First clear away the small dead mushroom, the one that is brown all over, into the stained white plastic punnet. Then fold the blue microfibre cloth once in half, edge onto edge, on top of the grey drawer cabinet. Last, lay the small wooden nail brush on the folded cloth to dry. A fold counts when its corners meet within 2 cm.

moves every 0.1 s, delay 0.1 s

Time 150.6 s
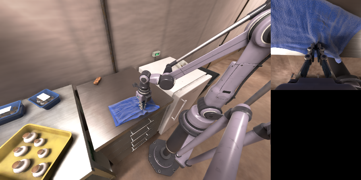C543 R509623340500600500582500557006

hold
hold
hold
R500500500500500500534
hold
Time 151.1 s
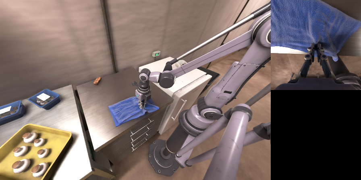C543 R508622339500600500582500557006

hold
hold
hold
hold
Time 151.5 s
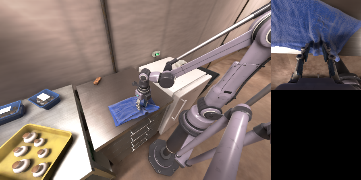C543 R508622339500600500582500557040

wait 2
R503489501500501500500
R508479502500503500500
R519481505500507500500
R528488509500510500500
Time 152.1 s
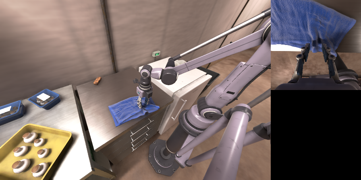C543 R511616340500600500584500555040

R529495509500510500500
R524499507500508500500
R514500504
R505500502501501499500
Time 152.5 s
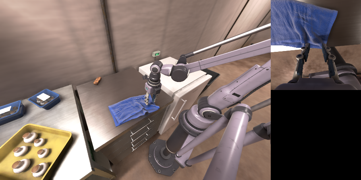C543 R522614344499600499590501543040

hold
hold
R499502511500501500486
R498505523500503500500
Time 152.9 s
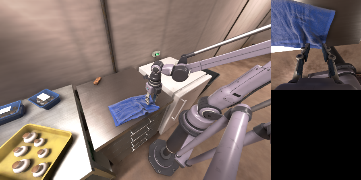C543 R522614344500600500590500543040

R497508530500504500500
R497510531500503500500
R497514525500502500500
R498517516
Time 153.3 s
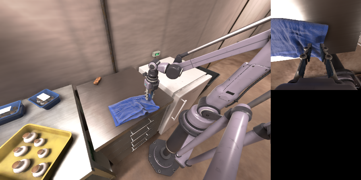C543 R521618357500600500592500538026

R499518509
R500516505
R500510502
hold
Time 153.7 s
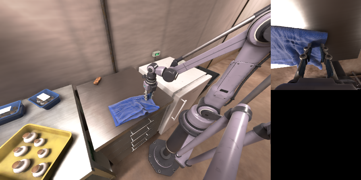C543 R521625361500600500592500538026

hold
hold
R499501500
R499503500
R500505500
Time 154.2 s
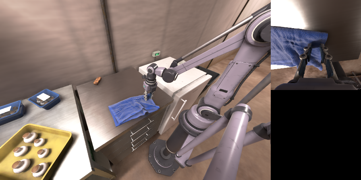C543 R521626361500600500592500538026

R500506500
R500499500
hold
hold
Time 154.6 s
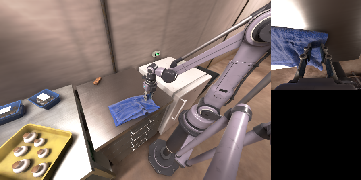C543 R521626361500600500592500538026

hold
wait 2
R500501503500498500500
R501501506500495500500
R502501509500493500500
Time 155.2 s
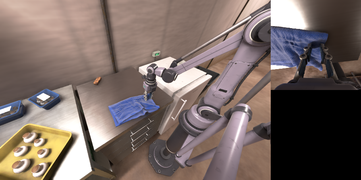C543 R521626362500600500592500540026

R502501511500491500500
R501501511500491500500
R501501509501493500500
R501501505501496500500
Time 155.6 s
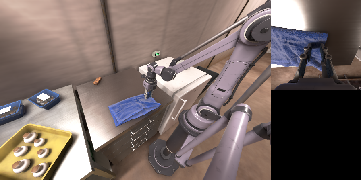C543 R521626366500600500586500551026

hold
hold
R500488500500499500500
R500476497
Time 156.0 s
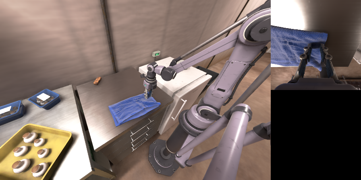C543 R521626367500600500585500553026

R497477483500498500500
R494484467500498500500
R492493459500498500500
R492500458500498500500
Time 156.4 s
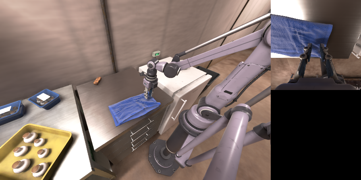C543 R520617357500600500583500555026

R493502464500498500500
R495502472
R497501485
R499500495
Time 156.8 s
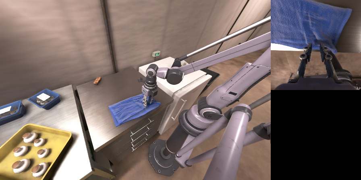C543 R517618343500600501582499557026

hold
hold
R502509502499498500474
R503517503499496500500
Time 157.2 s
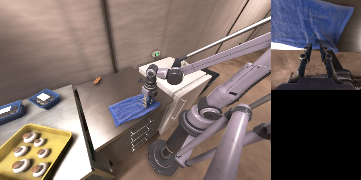C543 R517618342500600500582500558026

R503519503500495500500
R503517502500495500500
R502510501
hold
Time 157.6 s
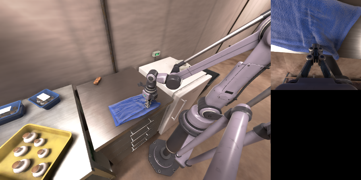C543 R518626344500600500578500563000

hold
hold
R499500498
R497500496
R496500494
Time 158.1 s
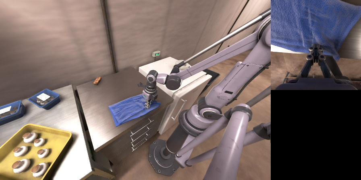C543 R518626343500600500578500563000

R496500494
hold
R499500499
hold
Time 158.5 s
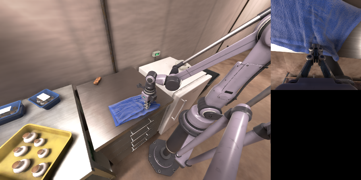C543 R517626341500600500578500563000

hold
R502501504500499500500
R504501507500498500500
R504500509500498500500
R504498508500498500500
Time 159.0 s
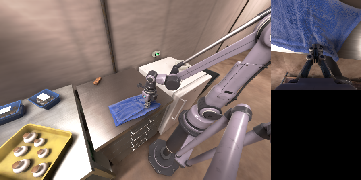C543 R518626343500600500576500565000

R502487504
R498476499501501500500
R484474490501503500500
R470480482500504500500
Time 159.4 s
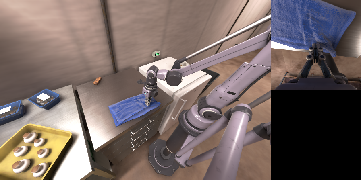C543 R517619344500600500576500565000

R461488476500504500500
R457496473500504500500
R456499472499504501500
R456500472499504501500
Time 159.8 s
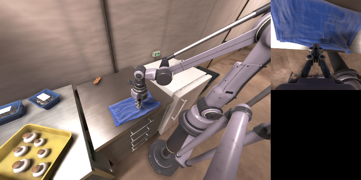C543 R500615333500600501580499560000

R457502472500503500500
R459504473500503500500
R466506478499503501500
R474507484
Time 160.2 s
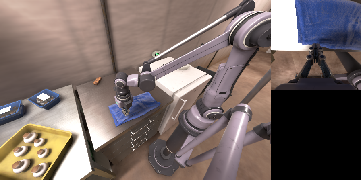C543 R482616321500600501583499556000

R486504491
R496501497
hold
hold
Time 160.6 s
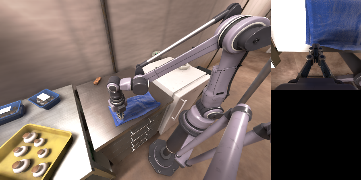C543 R477618317500600500584500555000

hold
R499504500500502500540
R497507500500503500540
R496510500500502500540
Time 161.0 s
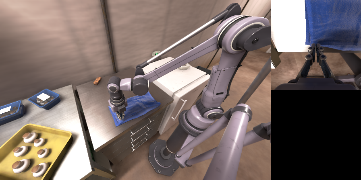C543 R476619318500600500585500553011

R497511500500502500521
R498513500
R499514500
R499510500
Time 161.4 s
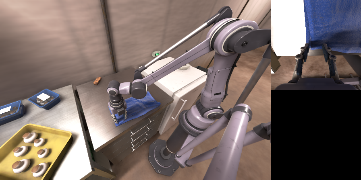C543 R475624318500600500586500552044

hold
hold
hold
R500500500500500500460
R500500500500500500460
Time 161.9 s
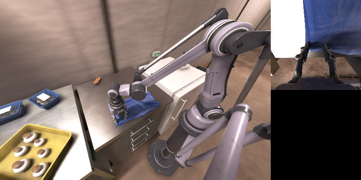C543 R475626318500600500586500552044

R500500500500500500490
R500500500500500500490
R500500500500500500495
R500500500500500500495
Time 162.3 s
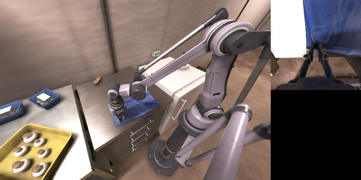C543 R475626318500600500586500552010

hold
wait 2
R500500500500500500490
hold
hold
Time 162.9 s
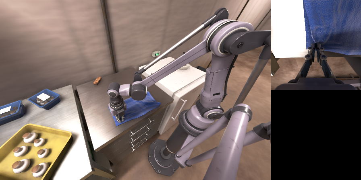C543 R475626318500600500586501552005

hold
hold
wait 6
R498491501
R495483502
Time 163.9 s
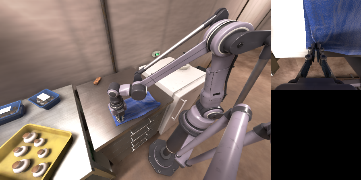C543 R475625318500600500586501552004

R492483500500502500500
R489488497500503500500
R492494497
R497499499500501500500
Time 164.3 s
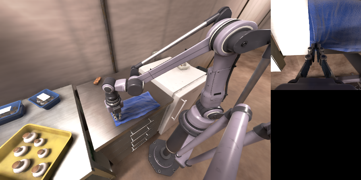C543 R471619317500600500587500549004

hold
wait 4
R501501499
R503509496
R504517493501499500500
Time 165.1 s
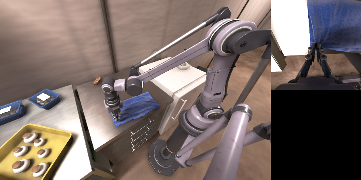C543 R471619317500600500587501549004

R503513495
R501504498500499500500
R500500500
hold
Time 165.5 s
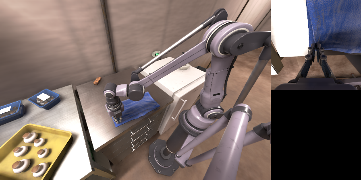C543 R472624315499600500586500550004

R500500500500500500540
R500500500500500500540
R500500500500500500540
R500500500500500500535
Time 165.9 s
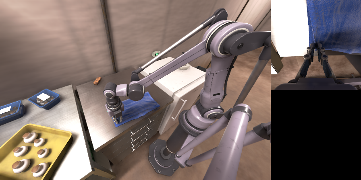C543 R472624315499600500586501550017

hold
hold
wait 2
R505499491
R508499483
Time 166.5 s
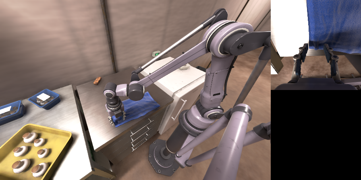C543 R472624315499600500586501550052

R504503482
R498507487
R496506494
R498502498
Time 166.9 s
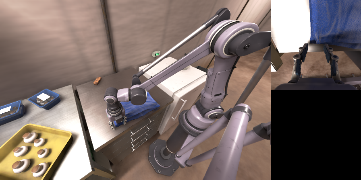C543 R474625308499600500586501550052

hold
hold
R494500496
R489500492
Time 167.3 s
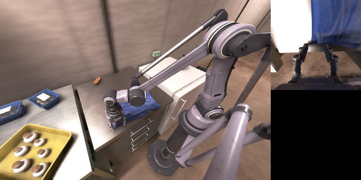C543 R473626308499600500586500550052

R488500491
R489500493
R489500494
R490500495
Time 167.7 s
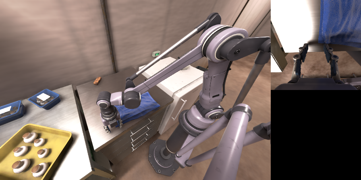C543 R468626304499600500586500550052

R494500497
hold
hold
hold
R504493504
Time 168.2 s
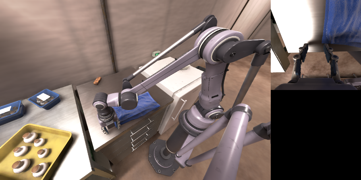C543 R466626303499600500586500550052

R507487509
R510487515
R511491519
R510495519
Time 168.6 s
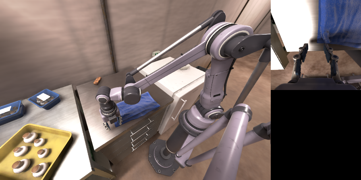C543 R469621308499600500586501551052

R507497515
R504499509
hold
hold
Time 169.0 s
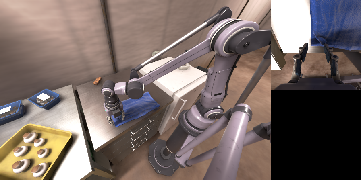C543 R472620313499600500586501550052

hold
R501493501
R503487503
R506488506
R507492508
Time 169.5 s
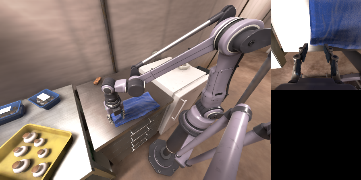C543 R473616314499600500586501551052

R505496505
hold
hold
hold
R493497512500503501503
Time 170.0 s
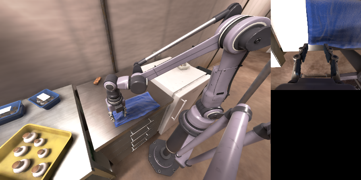C543 R474615316499600500586501550052

R486494524501505504503
R480492534501507506503
R477490540501508507500
R475490543502509507500
